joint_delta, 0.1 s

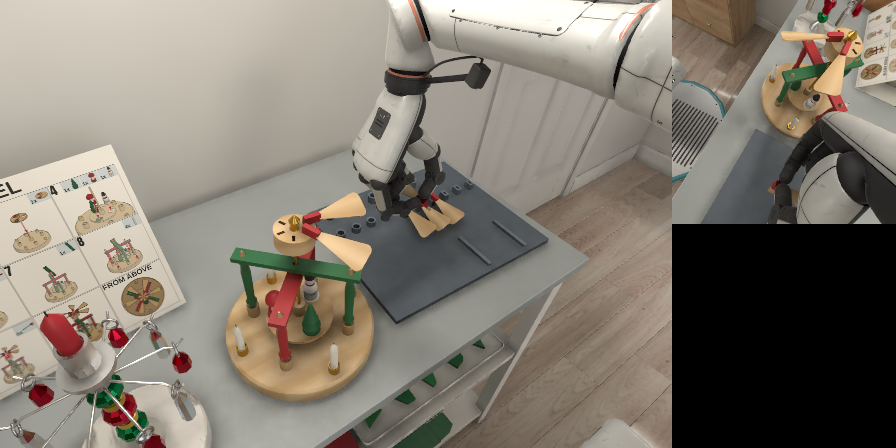R joints 0 19 78 -27 107 -116, 569 -4 184, -17 -49 -85, 6 86 -51, 0, tips 25 53 154, 26 77 157, 9 64 89, -14 61 79, -31 59 72. Torso joints 395. Base. Camera 188 417 644, 61 -40 -68, -55 -84 1

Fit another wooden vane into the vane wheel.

R496514416474603490500t501505497i501494497m500500500r500500500l501499501 B500500500
